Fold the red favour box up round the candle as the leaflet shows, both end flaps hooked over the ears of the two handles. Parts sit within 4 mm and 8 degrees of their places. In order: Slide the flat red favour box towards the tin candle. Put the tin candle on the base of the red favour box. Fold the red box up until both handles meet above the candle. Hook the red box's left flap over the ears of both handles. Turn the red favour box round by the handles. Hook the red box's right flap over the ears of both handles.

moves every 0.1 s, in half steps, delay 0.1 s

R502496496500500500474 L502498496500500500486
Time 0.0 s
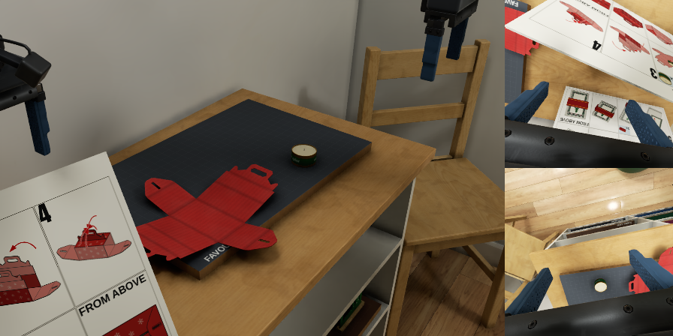C532 R578582467500600500442500419110e702547450 L425589394500600500442500419110e432552268

R492504503500508500500 L510492511
R481514513500520500500 L524484535
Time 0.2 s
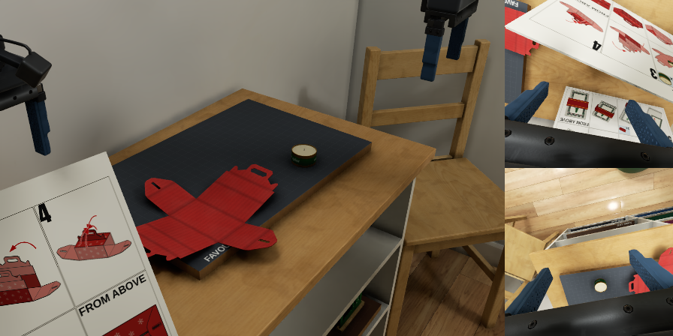C532 R578583467500600500440500420110e702547450 L426588394500600500442500419098e432552269

R467528525500534500500 L543476561
R455538532502544501500 L556474580e528488594
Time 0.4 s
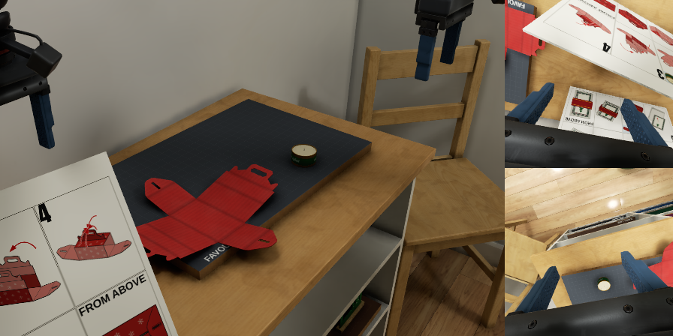C532 R574586470501600500432500427084e699542450 L430586401500600500442500419096e434551276

R449544536502550501500 L568478588500502500500e535486599
R446542537502552501500 L578484585e538488600
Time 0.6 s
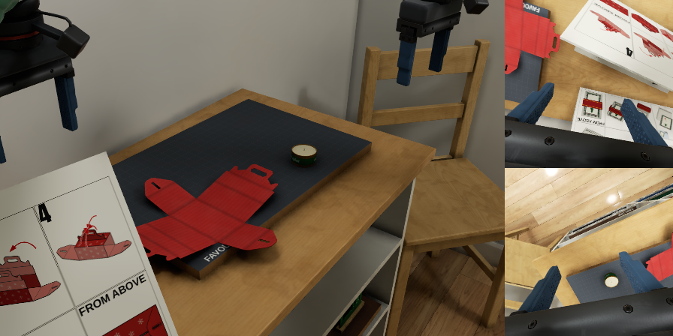C532 R569591474501600500420500440084e694536451 L437584410500600499441500419096e437549285

R447542535500552500500 L585496580e536498595
R445542535501552503500 L590508573502502501500e535504588
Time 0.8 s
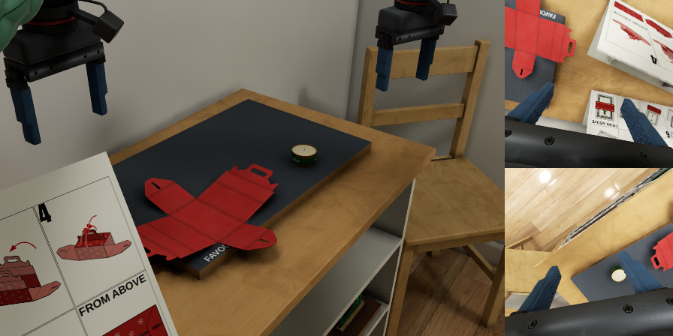C532 R563596478501600500410501456084e687531451 L445584419500600499441499419096e441548293

R446544537501552503500 L593522566e533512583
R446544537502552501500 L596528560e534516581
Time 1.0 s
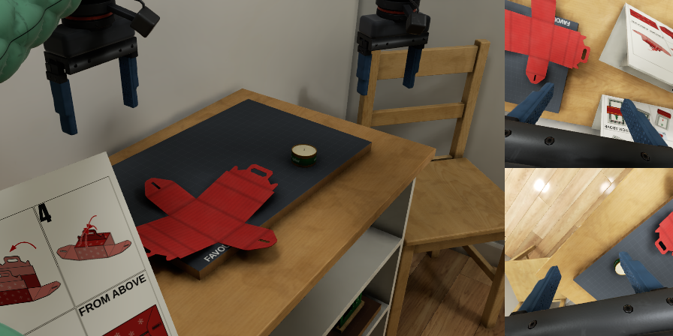C532 R558601482500600500404500473084e680527452 L455586426500600499440499420096e444548301

R446542537502552501500 L595532556e534518576
R447542535501550503500 L594538549500502500500e533522572
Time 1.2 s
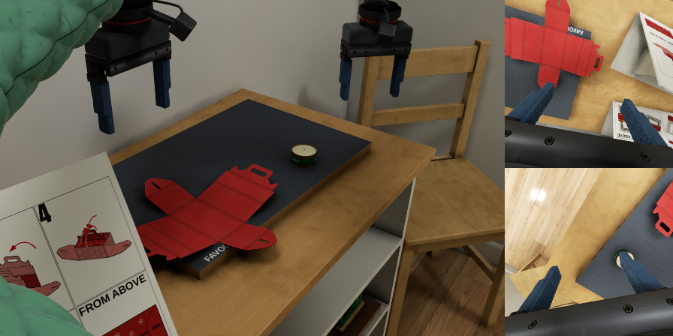C532 R552605487501600500400501492084e672523453 L464590432500600500440499420096e447549307

R446542537501552503500 L598548540e530528566
R446542537502552501500 L597560528503504499500e522534558
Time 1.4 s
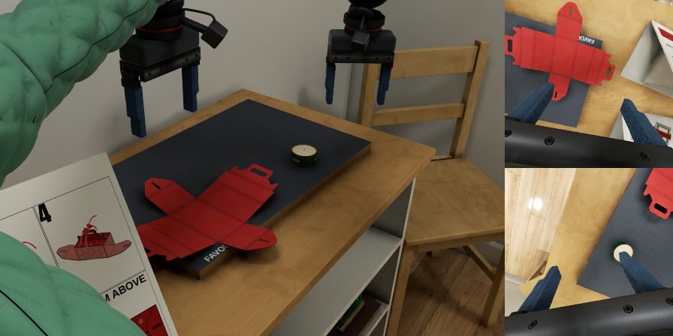C532 R546610491500600500401500510084e664521455 L475595437499600499440499420096e450550313

R447542535502550501500 L588570509e512540542
R447546535502550501500 L582578493e506542531
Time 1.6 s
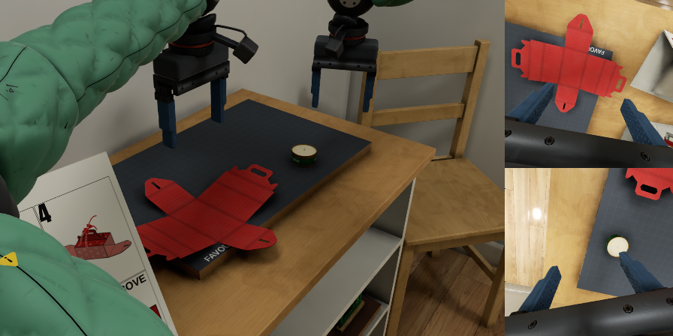C532 R541615495501600500404501528084e655518456 L484602439500600500439500421096e451553316

R452550533501550503500 L575584483500502500500e502544525
R457556531502548501500 L571590479e499550522
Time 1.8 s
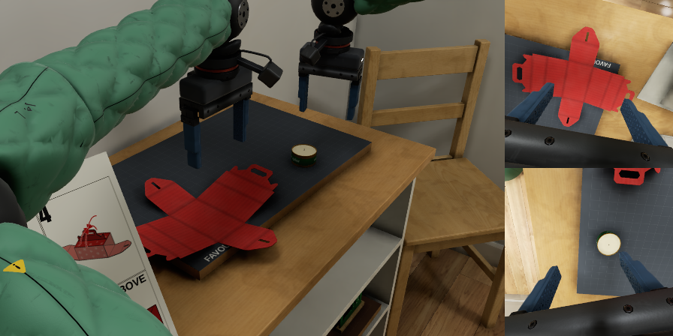C532 R535621499500600500411500545084e647518457 L492612438499600500438500421096e450557318

R467562525500544500500 L559596481e499552522
R475568517500538500500 L547604484501502498500e499558522
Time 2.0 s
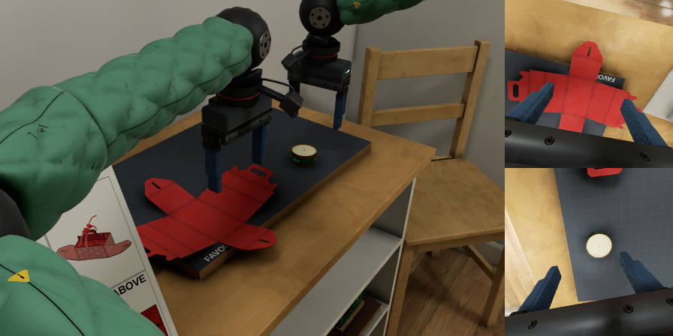C532 R532628502501600500419501559084e639519458 L498622436499600500438500422096e450561319

R484560511501530503500 L532592488
R495546502501518503500 L515570491
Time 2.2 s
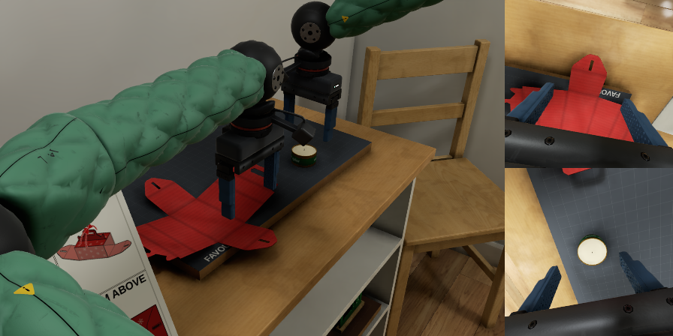C532 R530635503500600500427500568084e634520459 L502633435500600500437500422096e449566320

R499524497502508501500 L506536496
L502512496
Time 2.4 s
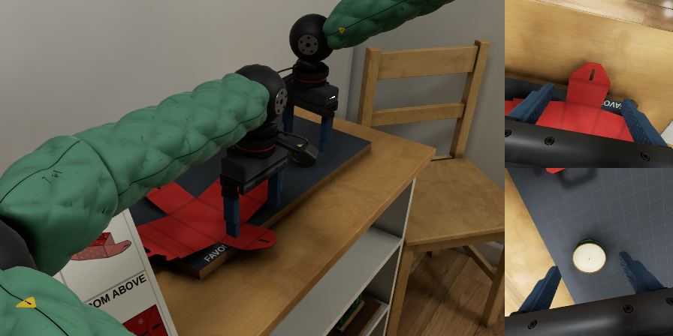C532 R529639504500600500429500571084e633521460 L503638435500600500437500422096e449569320

hold
R502496496500500500500
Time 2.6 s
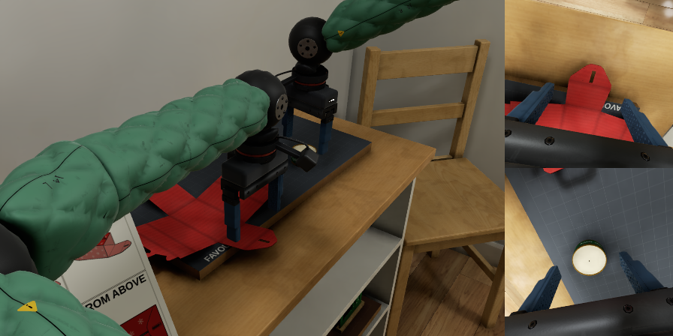C532 R529639503500600500429500571084e633521460 L503638435500600500437500422096e449569320

L501498498
hold
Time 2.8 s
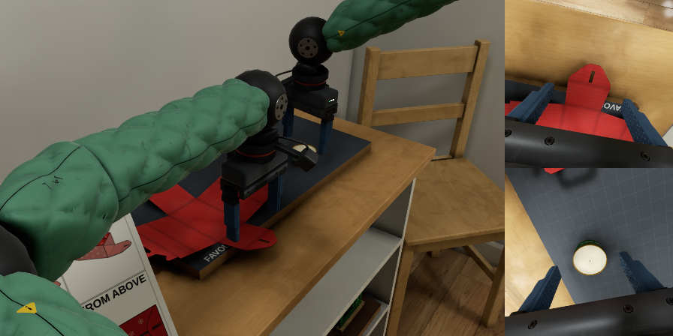C532 R529639503500600500429500571084e633521460 L503638435500600500437500422096e449569320

hold
R502492496 L502494496
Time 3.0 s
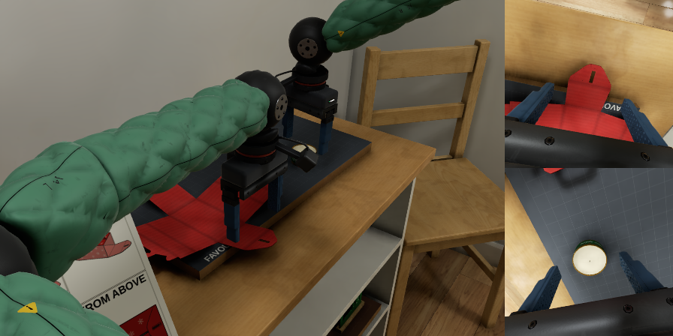C532 R529639503500600500429500571084e633521460 L503638435500600500437500422096e449569320

hold
hold
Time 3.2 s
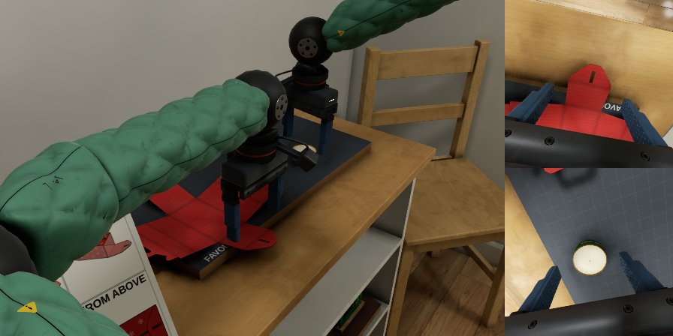C532 R529638503500600500429500571084e633521460 L503638435500600500437500422096e449569320

hold
R501500498 L499502497
R499518497 L499520497
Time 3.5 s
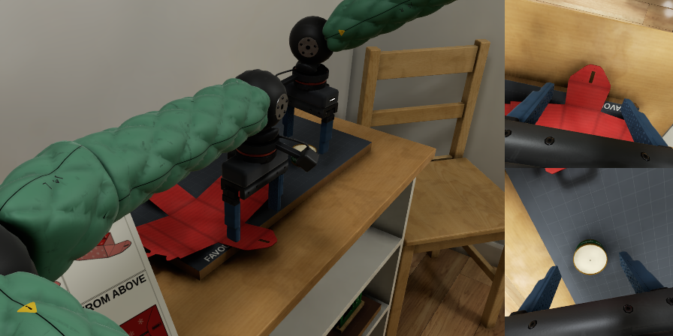C532 R530638503500600500429500571084e633521460 L503638435500600500437500422096e449569320

R498538499 L498540499499502502500
R498542499 L498546499e506528516
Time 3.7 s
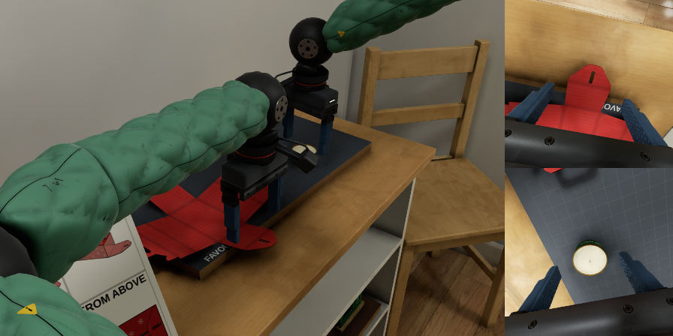C532 R529641503500600500429500571084e631522461 L503641435500600500437500422096e449572321

R500534500 L500538500
R501516498 L501516498
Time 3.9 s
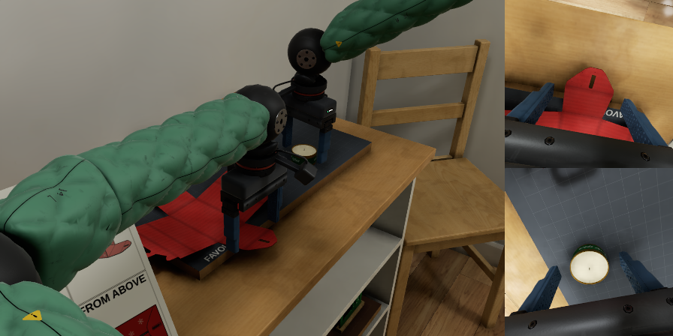C532 R529646504500600500429500571084e630524462 L502646435500600500437499423096e449573322

hold
L499496497
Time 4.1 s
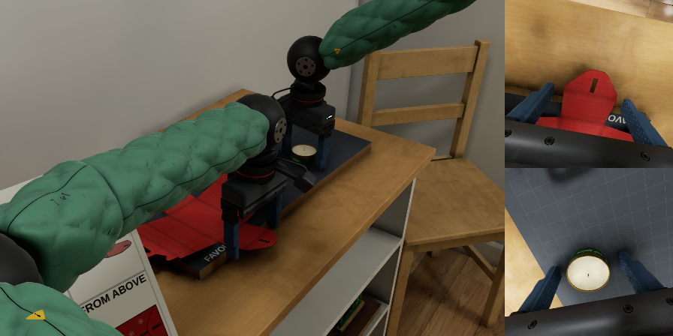C532 R529648504500600500429500571084e630524462 L502648435499600500436499423096e449573322

R501494498500500500460 L499496497500500500472
R501496498
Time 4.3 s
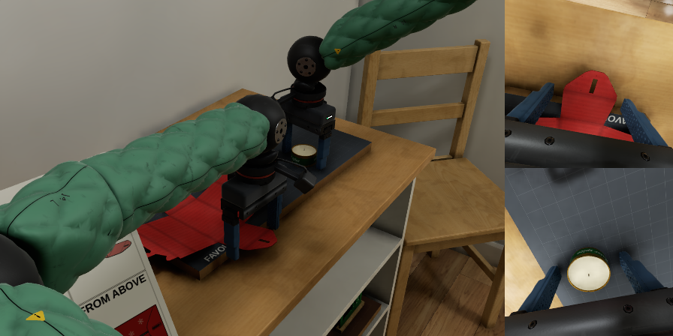C532 R529647504500600500429500571084e630524462 L502647435499600500437499423095e449573322

hold
hold
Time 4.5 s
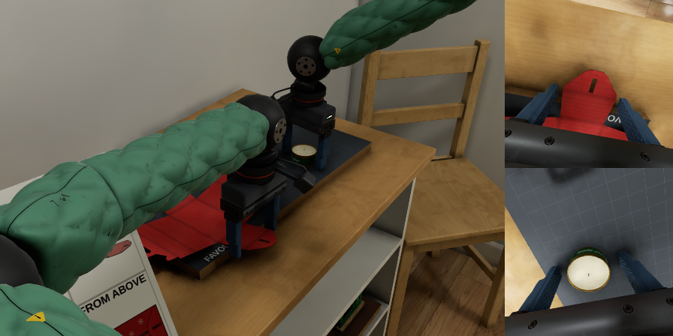C532 R529648504500600500429500571063e630525462 L502648435499600500436499423069e449573322

hold
hold
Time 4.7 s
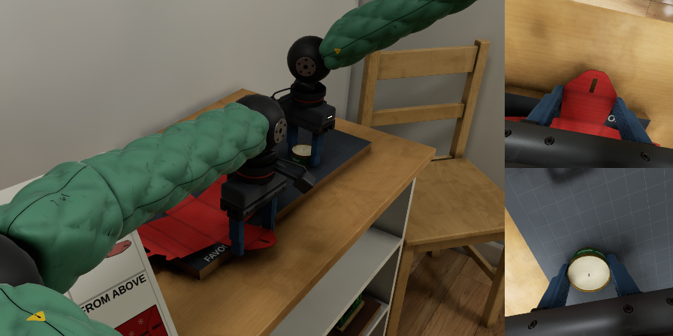C532 R529648504500600500429500571051e630524462 L502648435499600500436499423070e449573322

hold
R501496498500500500493
R501496498500500500504
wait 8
L500496496
hold
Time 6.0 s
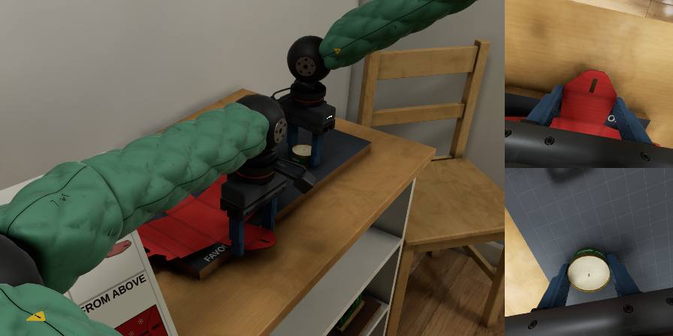C532 R529648504500600500429500571051e630525462 L502648435499600500436499423070e449573322

hold
L501496498
